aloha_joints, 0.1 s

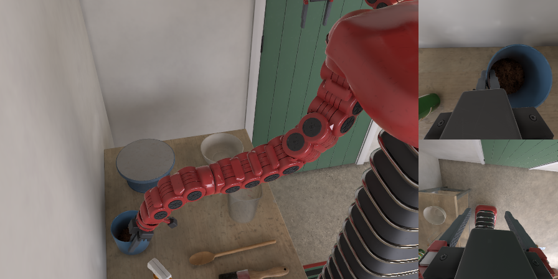R joints -3 38 -9 2 8 -39 23, 679 6 1312, 0 0 -100, 0 -100 0, 80. L joints 115 15 -14 11 -13 -23 -3, 74 807 938, 4 44 -90, 100 6 7, 7. Torso joints 877. Camera -625 695 2047, 71 -15 -69, -21 -98 0
[2.013, 0.261, -0.237, 0.198, -0.226, -0.394, -0.060, 0.09, -0.044, 0.655, -0.158, 0.029, 0.136, -0.687, 0.401, 1.00, 0.877]

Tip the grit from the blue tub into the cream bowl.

[2.004, 0.260, -0.236, 0.206, -0.236, -0.402, -0.060, 0.00, -0.046, 0.655, -0.157, 0.028, 0.136, -0.687, 0.400, 1.00, 0.877]
